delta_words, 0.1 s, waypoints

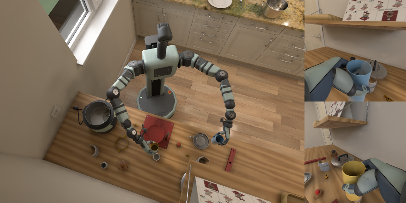R 16 1323 190, 76 64 9, 17 -6 -98, 46, tips 16 12 105, 17 71 106, 3 71 106, -11 69 102. L 460 1299 229, -69 59 -42, -50 4 87, 46, tips 14 -4 105, 16 -62 106, 4 -63 106, -10 -61 102. Base. Camera 1527, 0 93 38, 100 0 0

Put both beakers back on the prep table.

R left 60 down 100 cw 10 close 15t500537488i500486499m501479496r500496500 L right 0 close 15t500461492i500525492m501513496r501505499 B500500500
